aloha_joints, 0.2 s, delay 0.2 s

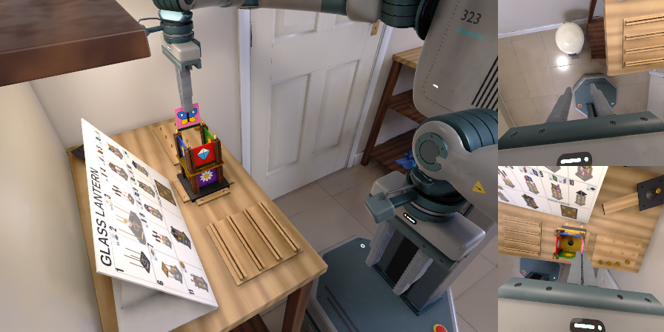R joints 80 64 -73 108 87 -97 38, 562 -412 242, 3 0 -100, 7 -100 0, 2. L joints 87 38 -95 137 84 -88 103, 407 140 178, 0 0 -100, 6 -100 0, 46. Torso joints 762. Base. Camera 719 265 630, -33 -67 -66, -90 45 -1
[1.521, 0.662, -1.651, 2.399, 1.462, -1.529, 1.805, 0.36, 1.403, 1.125, -1.277, 1.880, 1.520, -1.700, 0.666, 0.01, 0.762, 0.000, 0.000, 0.000]

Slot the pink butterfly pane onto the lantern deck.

[1.521, 0.662, -1.651, 2.399, 1.462, -1.529, 1.805, 0.36, 1.393, 1.123, -1.280, 1.888, 1.514, -1.691, 0.676, 0.00, 0.762, 0.000, 0.000, 0.000]
